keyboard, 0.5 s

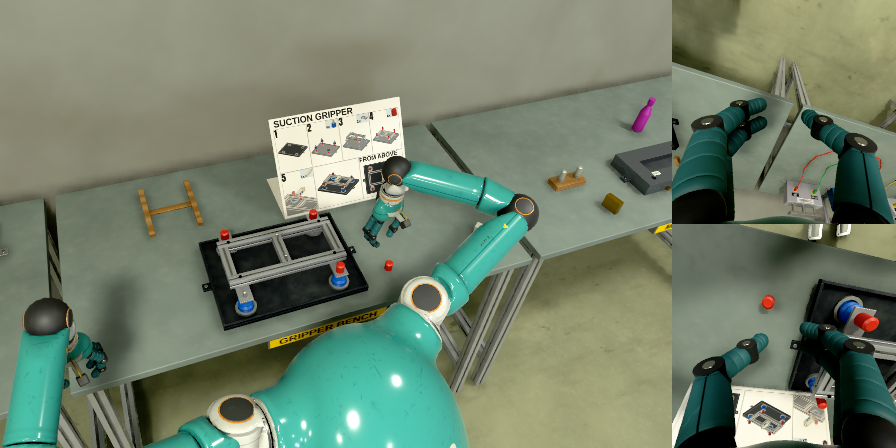R 190 1110 1040, -3 100 2, -83 -2 -56, 34, tips 0 -26 145, 12 25 147, -12 25 147. L -448 1044 570, -8 99 11, -79 0 -61, 38, tips 0 28 145, 12 -27 147, -12 -27 147. Base. Camera 1242, 4 72 70, 100 -6 0

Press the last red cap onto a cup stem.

R> d30 f47 s3 k1 q2 l1 x1
